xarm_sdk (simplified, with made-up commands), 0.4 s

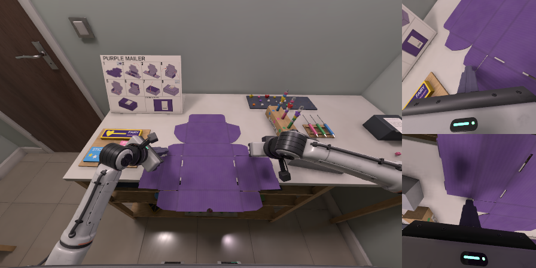R 506 -232 805, 50 0 -87, 0 100 0, 0. L 516 159 806, 60 -25 -76, -66 -70 -29, 0. Base. Head 0 48. Camera 149 0 1326, 67 0 -74, 0 -100 0
right.set_servo_cartesian([506.2, -232.1, 805.0, 179.9, 29.8, 179.8])
right.set_gripper_position(0)
left.set_servo_cartesian([515.6, 159.0, 806.0, -159.1, -35.8, -56.0])
left.set_gripper_position(0)
base.move(0.0, 0.0, 0.0)
head.move(0.1, 48.1)

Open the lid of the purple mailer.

right.set_servo_cartesian([465.4, -185.7, 841.9, 179.7, 27.1, 179.8])
right.set_gripper_position(359)
left.set_servo_cartesian([586.9, 142.1, 836.3, -163.6, -42.3, -52.5])
left.set_gripper_position(1)
base.move(0.1, 0.0, 0.0)
head.move(-0.1, 48.0)
